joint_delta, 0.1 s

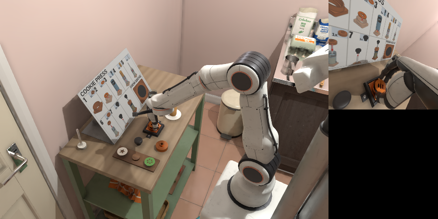R joints 4 12 126 -78 34 94, 588 -128 48, 3 -5 -100, 66 -75 6, 42, tips 21 34 176, 34 99 178, 9 96 177, -14 60 82, -31 58 74. Torso joints 511. Base. Camera 28 691 1057, 38 -62 -68, -85 -52 0

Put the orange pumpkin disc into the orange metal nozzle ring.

R499502499500503502505t500498500i500502500m500504501r500500499l501500501
